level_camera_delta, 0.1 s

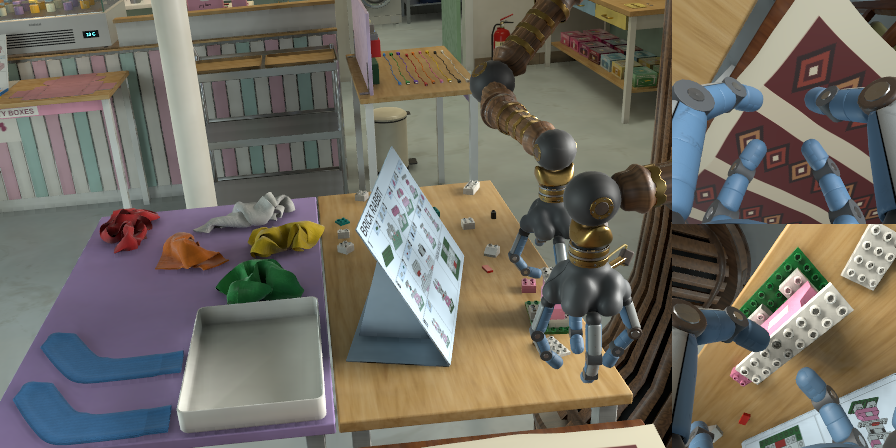R 394 810 1459, 1 100 0, -100 1 5, 42, tips 0 -31 163, 145 0 158, 0 31 163, -142 0 161. L 344 750 1070, 0 100 0, 100 0 -9, 60, tips 0 40 179, 40 0 179, 0 -40 179, -40 0 179. Base. Camera 909, -3 41 91, 100 8 0

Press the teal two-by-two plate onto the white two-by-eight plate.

R490485539500496500501t500500500i500500500m500500500r495500496 L500500500500500500500i500500500m500500500r500500500 B500500500
